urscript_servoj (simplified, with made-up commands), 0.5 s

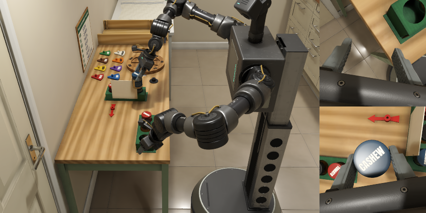R joints 110 25 -108 108 -63 -14 -26, 607 -133 235, 49 15 -86, 30 -96 0, 53. L joints 105 59 -125 118 -36 -9 -82, 524 298 123, 37 -36 -85, -70 -72 0, 68. Torso joints 737. Base. Camera 402 1383 1141, 5 -81 -59, -100 -5 -1
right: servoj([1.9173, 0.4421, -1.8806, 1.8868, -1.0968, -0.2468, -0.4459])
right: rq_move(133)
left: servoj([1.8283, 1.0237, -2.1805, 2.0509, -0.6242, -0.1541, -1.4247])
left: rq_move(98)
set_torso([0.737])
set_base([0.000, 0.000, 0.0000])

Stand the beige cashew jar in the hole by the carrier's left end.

right: servoj([1.8319, 0.2501, -1.8482, 1.8246, -0.9560, -0.2291, -0.6950])
right: rq_move(156)
left: servoj([1.8283, 1.0229, -2.1803, 2.0506, -0.6247, -0.1543, -1.4234])
set_base([0.000, 0.000, -0.0001])
